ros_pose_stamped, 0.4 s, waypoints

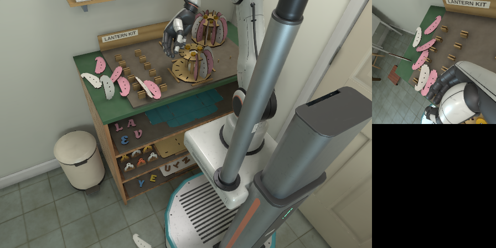R 525 54 1048, -77 45 -45, 62 36 -70, 14, tips 22 49 176, 33 84 178, 9 84 177, -14 58 94, -31 55 85. Base. Camera -336 526 1699, 55 -37 -75, -49 -87 7
pose: {position: {x: 0.5245, y: 0.0544, z: 1.0481}, orientation: {x: -0.557, y: -0.644, z: 0.097, w: 0.515}}
gripper: {position: 0.0144}
thumb: {thumb_x: 0.0216, thumb_y: 0.0487, thumb_z: 0.1762}
index: {index_x: 0.0334, index_y: 0.0844, index_z: 0.1781}
middle: {middle_x: 0.0086, middle_y: 0.0843, middle_z: 0.1774}
ring: {ring_x: -0.0139, ring_y: 0.0575, ring_z: 0.0940}
little: {little_x: -0.0306, little_y: 0.0555, little_z: 0.0848}
base: {forward: 0.0000, left: 0.0000, turn_left: 0.000}

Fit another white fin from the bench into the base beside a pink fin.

pose: {position: {x: 0.5345, y: 0.1078, z: 1.0407}, orientation: {x: -0.690, y: -0.400, z: 0.195, w: 0.572}}
gripper: {position: 0.0146}
thumb: {thumb_x: 0.0217, thumb_y: 0.0485, thumb_z: 0.1763}
index: {index_x: 0.0334, index_y: 0.0843, index_z: 0.1773}
middle: {middle_x: 0.0086, middle_y: 0.0844, middle_z: 0.1774}
ring: {ring_x: -0.0139, ring_y: 0.0576, ring_z: 0.0932}
little: {little_x: -0.0303, little_y: 0.0554, little_z: 0.0845}
base: {forward: 0.0001, left: -0.0001, turn_left: 0.000}
